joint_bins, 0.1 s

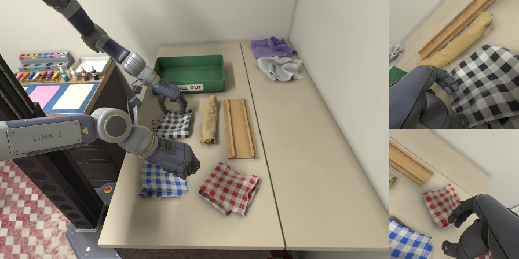R joints 65 75 -114 96 45 -38 53, 512 -251 127, -1 10 -99, 100 6 -1, 32, tips 15 23 125, 24 70 126, 6 70 125, -10 41 66, -22 40 59. L joints 68 27 -112 95 -5 -58 52, 445 113 23, 2 1 -100, -100 4 -2, 45, tips 15 -17 125, 23 -76 125, 6 -77 125, -10 -40 66, -22 -39 59. Torso joints 807. Base. Camera 602 -631 641, -8 71 -70, 100 4 -7

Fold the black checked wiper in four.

128 128 128 128 128 128 128 85 128 128 128 128 128 128 128 128 128 128 128 128 128 128 128 128 128 128 127 128 129 128 118 128 128 128 128 128 128 128 128 128 128 128 128 128 128 128 128 128 128 128
